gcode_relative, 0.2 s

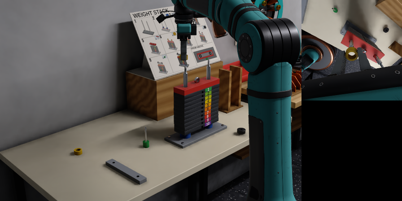R 646 -227 333, 1 0 -100, 75 -66 0, 29. Camera -451 761 719, 74 -57 -35, -61 -79 -3

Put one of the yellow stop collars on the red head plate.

G91 G1 X-2.2 Y-1.3 Z-6.9 A0.0 B0.0 C0.0 S19.1
